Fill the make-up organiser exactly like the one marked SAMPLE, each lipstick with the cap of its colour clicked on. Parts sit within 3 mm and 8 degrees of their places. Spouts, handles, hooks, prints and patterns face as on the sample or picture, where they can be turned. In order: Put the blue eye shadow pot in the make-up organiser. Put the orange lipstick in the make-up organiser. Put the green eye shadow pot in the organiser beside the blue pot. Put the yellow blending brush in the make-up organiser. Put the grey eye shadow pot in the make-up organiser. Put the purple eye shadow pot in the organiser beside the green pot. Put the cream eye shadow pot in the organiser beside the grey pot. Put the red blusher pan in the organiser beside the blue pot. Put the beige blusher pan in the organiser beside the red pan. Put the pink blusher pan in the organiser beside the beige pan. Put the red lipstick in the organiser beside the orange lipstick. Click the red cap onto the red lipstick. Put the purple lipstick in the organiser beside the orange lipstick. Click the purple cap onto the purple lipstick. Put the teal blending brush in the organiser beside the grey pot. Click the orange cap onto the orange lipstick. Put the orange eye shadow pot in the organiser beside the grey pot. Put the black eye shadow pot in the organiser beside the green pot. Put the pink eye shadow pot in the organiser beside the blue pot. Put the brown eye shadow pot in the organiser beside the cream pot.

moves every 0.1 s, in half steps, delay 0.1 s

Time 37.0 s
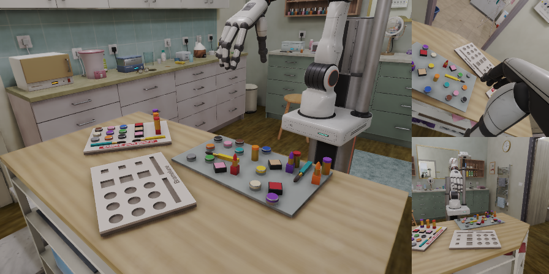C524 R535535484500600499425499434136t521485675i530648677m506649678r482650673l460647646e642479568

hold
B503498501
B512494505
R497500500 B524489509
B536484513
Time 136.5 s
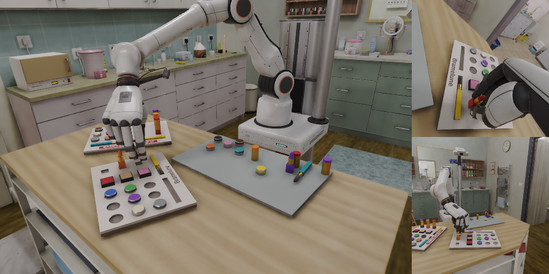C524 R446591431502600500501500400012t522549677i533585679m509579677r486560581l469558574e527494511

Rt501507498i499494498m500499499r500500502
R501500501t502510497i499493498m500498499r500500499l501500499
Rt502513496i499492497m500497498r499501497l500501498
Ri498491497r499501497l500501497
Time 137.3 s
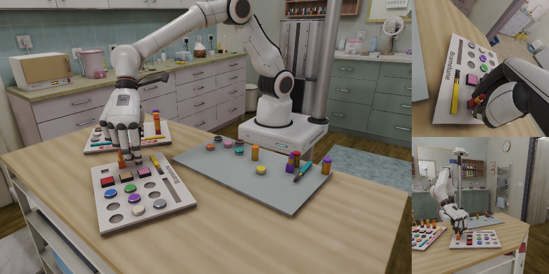C524 R444593432496600502503502400008t521552676i534585679m509576675r486561580l469559573e526495510

R503508500
R504504502
R506502500
R504504499499500499500
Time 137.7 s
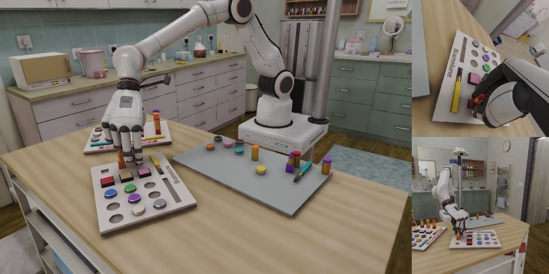C524 R444594431492600503506504400008t521552676i534585679m509576675r486561580l468560572e527495510

R504504499499500496500
R500502500500500492500t504510497i498489496r500501499
R496502501501500489500
R496504501499500490500
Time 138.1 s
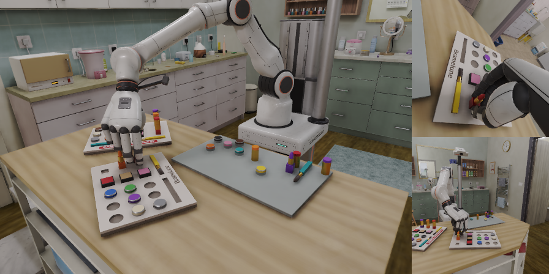C524 R444595431496600503506503400008t521551676i534584678m509576675r486561579l468560572e525496509

R500502503497500494500
hold
R501500501
hold
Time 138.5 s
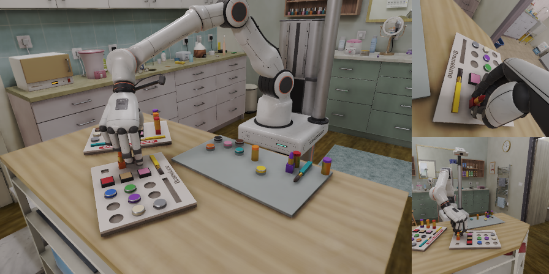C524 R444595431500600502506502400008t521550676i534584678m509576675r486561579l468560572e523498509

hold
Rt503509498i498492498
Rt501503499i499497499
Rt500499500i500501500m500501500
Rt500499500i500501500m500502500
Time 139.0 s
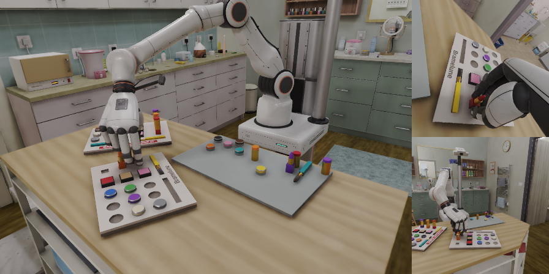C524 R444595431500600502506502400009t521550677i534584678m509576675r486561579l468560572e523498509

Rt500499500i500502500m500503500
Rt500498500i500503500m500503500
Rt501495500i500507500m500508501r500499502l500499502
Ri500507500m500508502l500500504
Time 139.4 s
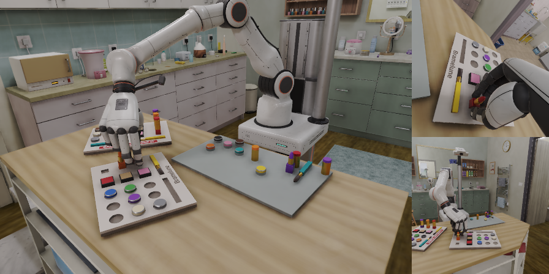C524 R444595431500600502506502400014t521547677i534585678m509579675r486561579l468560572e523498509

Ri500507500m500507502r500497508l501498505
Rm500504502r500498505l502497508
R501496501m500503501r500498509l501498505
R501488501497500500500i500501501r500499507l500500504
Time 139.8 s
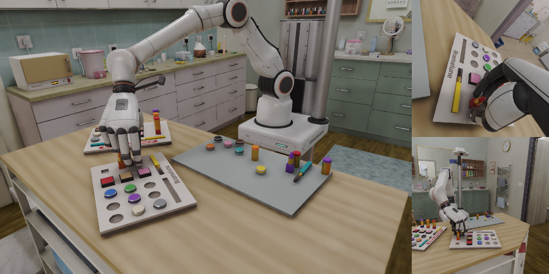C524 R444595431500600502506502400026t522543677i534592677m509588677r486558586l469557578e523498509

R501476501i500499501r500499506l500500502
R501456501497500500500i500496500l501500502
R504440502m500501500
R518434500500498500500l501499501
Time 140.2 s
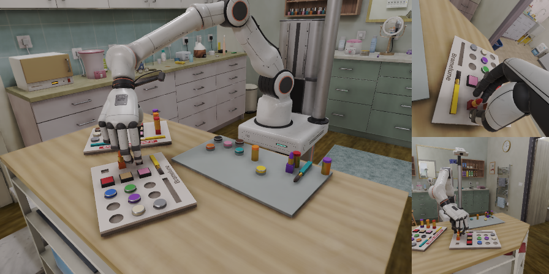C524 R444591431500600500506500400027t522543677i534592678m509589678r486557593l469556583e524497510

R536446498500496500500l500499501
R563464495500490500500l500499501
R585482496500486500500
R598492495501484499500
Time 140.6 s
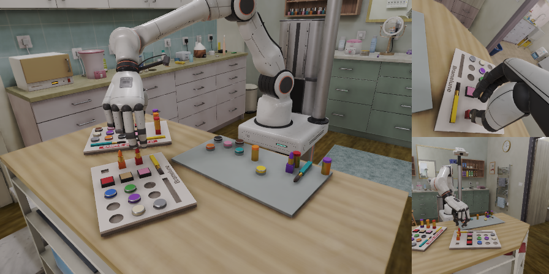C524 R452579431500600500510500401026t522543677i534590678m509590678r486557594l469555584e531491512

R602496494501484499500
R604498493500484497500
R607500493500482497500
R605498494500482497500
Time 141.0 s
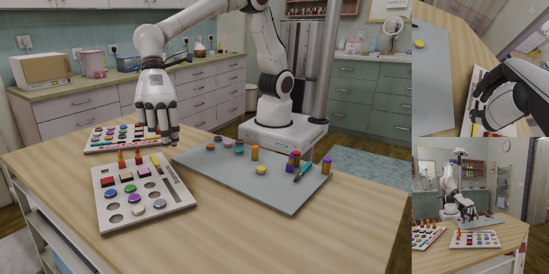C524 R473579429499600500522500402026t522543677i534590678m509590678r486557594l469555584e543485516

R606498496500482497500
R605498494500482497500
R607498493500484497500
R607498493500484497500
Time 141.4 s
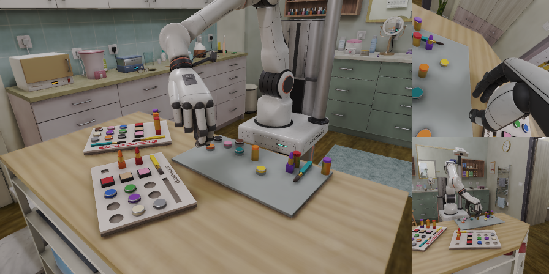C524 R496579427499600500535500406026t522543677i534590678m509590678r486557594l469555584e554481520

R605498494499482499500
R605500494499482499500
R605498494500484497500
R605498494500484497500
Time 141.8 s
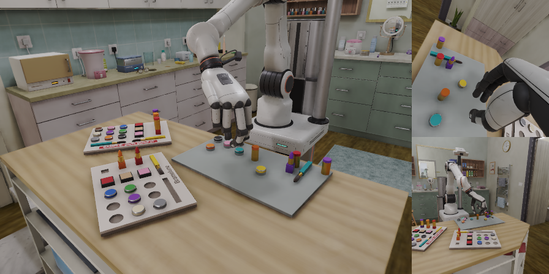C524 R519579426499600500546500411026t522543677i534590678m509590678r486557594l469555584e563478525

R605498494500482497500
R602500494500482497500
R601500493500484497500
R597502494499486499500
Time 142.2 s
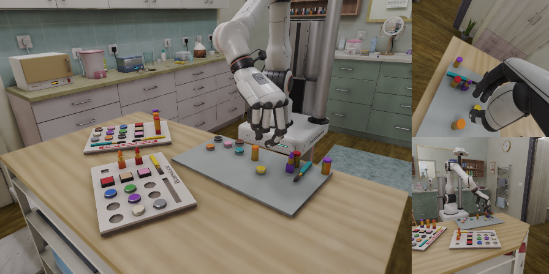C524 R542579424499600500557501418026t522543677i534590678m509590678r486557594l469555584e569478530

R585508496499486499500
R557514497500490497500
R534520499499494496500
R516518499
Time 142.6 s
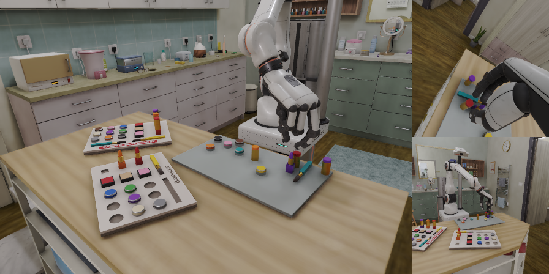C524 R560581423499600501565501424026t522543677i534590678m509590678r486557594l469555584e571477532

R503512500499500499500
hold
hold
hold
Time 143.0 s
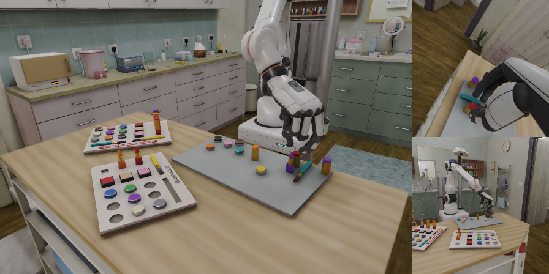C524 R562584423500600500566500425026t522543677i534590678m509590678r486557594l469555584e571477531

hold
hold
R497500503
hold
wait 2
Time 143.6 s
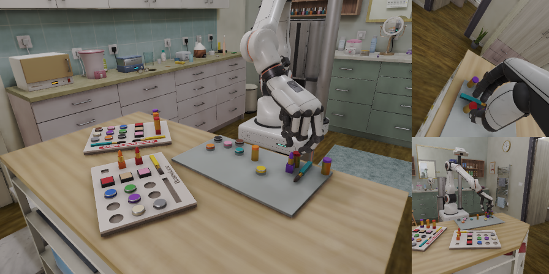C524 R562584423500600500566500425026t522543677i534590678m509590678r486557594l469555584e571477531

R500508503
R500520503500502500500
R501534501
R501540501t500503500i500497500m500497500
R500534503t500509500i500492500m500492500
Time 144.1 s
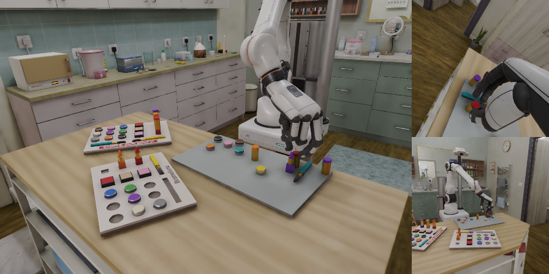C524 R562588423500600500565500424026t522543677i534590678m509590678r486557594l469555584e570478530

R499518501t500504499i500499499m500498499
R499506501t501515496i499493498m500493497r500501497l501501498
Rt500504499i499498500m500498500r499500500l501500500
Rt501515496i498491498m500491498r500500498l501500498
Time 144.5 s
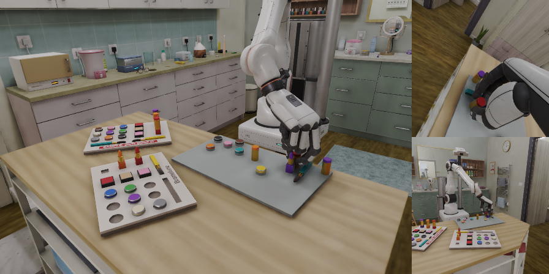C524 R562593423500600500565500424014t522550676i534585677m509586677r486557593l470556584e569478527

Rt502528490i497485495m499485494r500500496l500500496
Rt503534486i497482494m499483492l501501496
Ri497483494r500500496l501501496
R500498503t503533486i497483494m499483492r500501496l501501497
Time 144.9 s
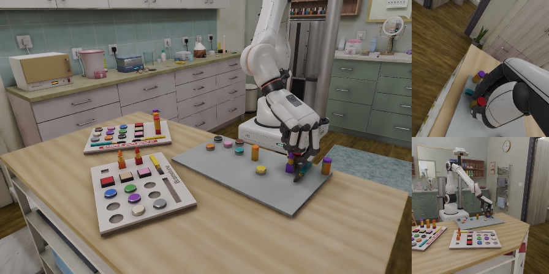C524 R562593423500600500565500424010t522552676i533583678m509584677r486557589l470556580e569478527

R500490503i497483493r500501496l500501497
R499476501r500501496l500501497
R499454501
R496438501r499501496l500501497
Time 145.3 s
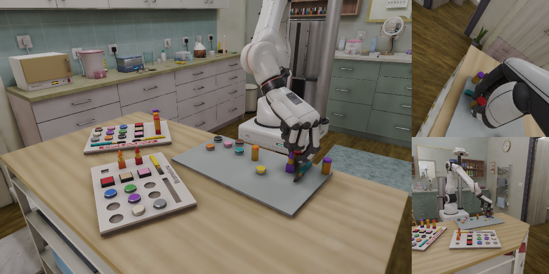C524 R562591423500600500565500424010t522552676i534582677m509584678r486558584l470558576e570478528

R481432503500502500500
R463438504501506499500
R436454506501510499500r500502498l500501499
R413472508500512500500
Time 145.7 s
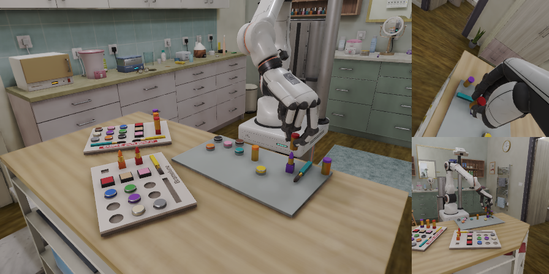C524 R558577423500600500564500423009t522552676i534582677m508584678r486559581l469559573e572477534

R400488509500514500500
R395498509503516500500
R393502510503516500500
R393502510501516501500
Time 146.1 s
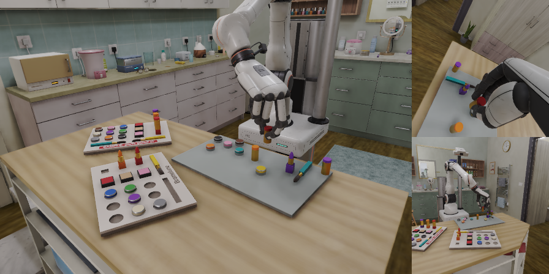C524 R538574425501600500555499417009t522552676i534582677m508584678r486560580l469560572e569478531

R393500510500516503500
R393500510500516503500
R393500510501516501500
R396502510501516501500
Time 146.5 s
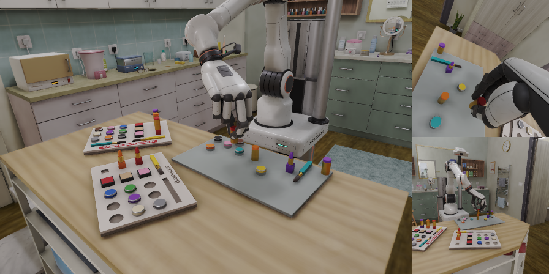C524 R515574427501600499545499411009t522552676i534582677m508584678r486560580l469560572e562479525

R395502511500516503500
R395500511500516503500t502532487r499501500
R395500509500514503500
R395500509500514503500
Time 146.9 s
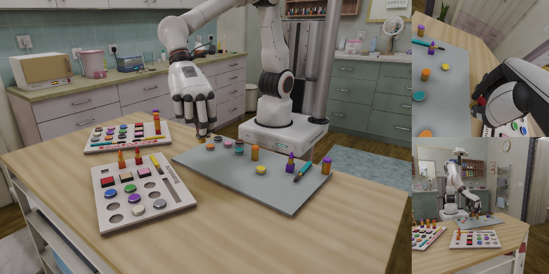C524 R492574429501600500534499406009t522552676i534582677m508584678r486560580l469560572e552481520

R393502510500516503500
R396500510500516503500
R396502510500516503500
R398502509500516503500
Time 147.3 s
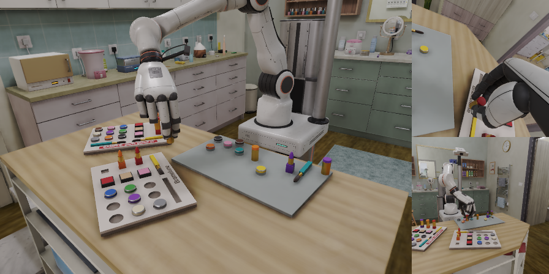C524 R469574431501600500523500403009t522552676i534582677m508584678r485561580l469560572e540486515

R410508508500514503500
R427510509500512503500
R452510506500508503500
R476506503500504503500
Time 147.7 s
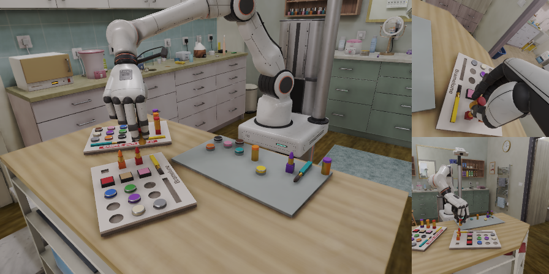C524 R449575432501600500513500401009t522552676i534582677m508584678r485561580l469560572e528493512

hold
R500500500
hold
hold
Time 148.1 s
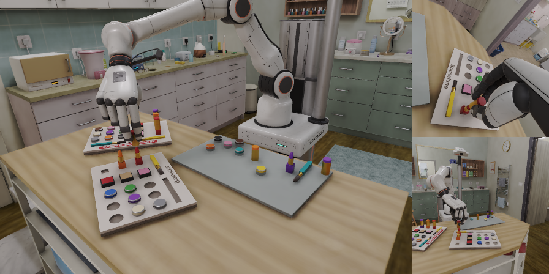C524 R445576433500600500511500401009t522552676i534582677m508584678r485561580l469560572e526494512

hold
hold
R503498500
R506498500
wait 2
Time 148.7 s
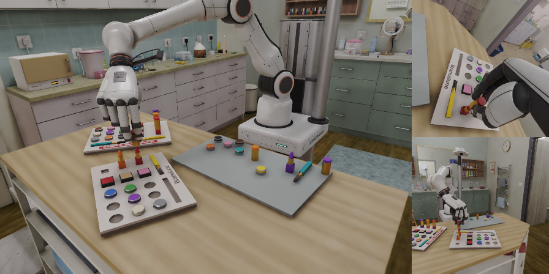C524 R446576432500600500511500401009t522552676i534582677m508584678r485561580l469560572e526494512

hold
R501502501496500501500
R503508503493500501500t501531487i496483493
R501516504
R503522503499500501500
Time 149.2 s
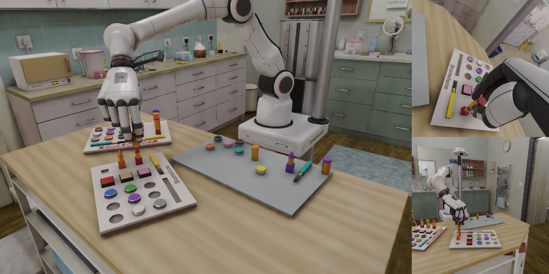C524 R446577432500600498511498401009t522552676i534582677m508584678r485561580l469560572e527494512

R501522501
R501516501
R501512501
R501512501
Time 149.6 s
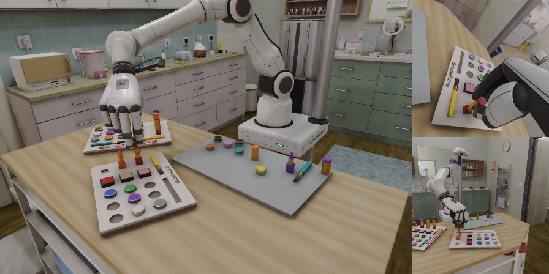C524 R446582432499600497511497401010t521552676i533582677m508584678r485561580l469560572e526494512

hold
hold
hold
R501506501
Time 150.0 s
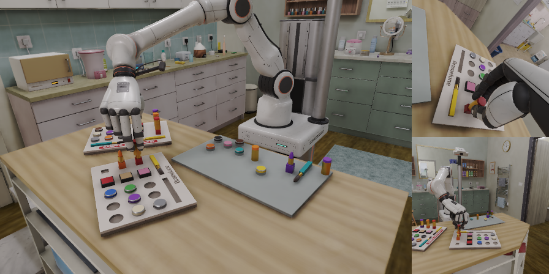C524 R446584432499600497511497401010t521552676i533582677m508584678r485561580l469560572e526494512

R501516501
R501524501
R503526503
R503526503
